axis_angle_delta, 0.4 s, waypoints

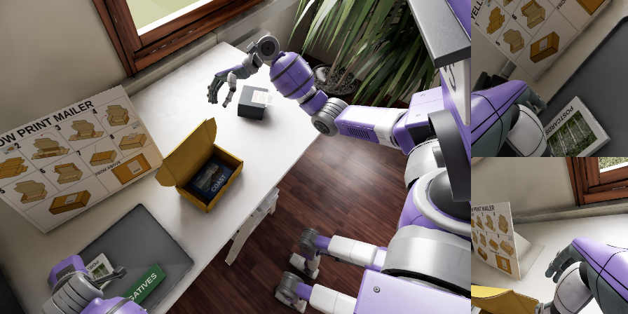R 623 -186 937, -11 77 -62, 97 -4 -22, 42, tips 15 19 124, 21 75 125, 4 75 125, -13 75 121. L 645 427 786, 6 28 -96, -98 21 0, 68, tips 15 9 124, 15 -104 124, 6 -43 74, -10 -40 66. Base. Camera 302 250 1464, 26 -46 -85, -85 -53 3

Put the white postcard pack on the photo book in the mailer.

right position: 0.0 0.0 0.0; gripper: 4.2; thumb: 0.0 0.0 0.0; index: 0.0 0.0 0.0
left position: 0.0 0.0 -2.8; rotation: 0.26 -0.97 0.02 0.1; gripper: 6.8; thumb: 0.0 0.0 0.0; index: 0.0 0.0 -0.1; middle: 0.0 0.0 0.0; ring: 0.0 -0.1 0.0
base: 0.0 0.0 0.0
